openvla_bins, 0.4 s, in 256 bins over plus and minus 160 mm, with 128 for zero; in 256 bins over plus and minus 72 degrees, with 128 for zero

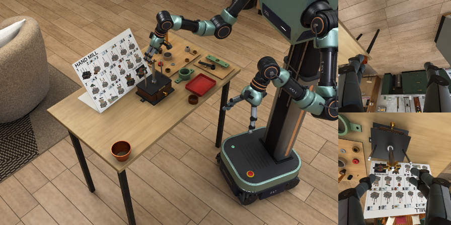R -90 -294 1827, -29 60 74, -47 59 -66, 75, tips 0 -50 146, 12 42 147, -12 40 147. L 274 24 1386, -37 79 50, 51 62 -60, 126, tips 0 75 145, 12 -74 147, -12 -74 147. Base. Camera 1382, -2 -69 -73

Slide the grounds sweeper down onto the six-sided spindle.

129 128 129 129 103 127 104 128 137 128 128 123 128 128 125 128 128 128 128 128 128 128 255 128 128 128 128 128 128 128 128 128 128 128 128
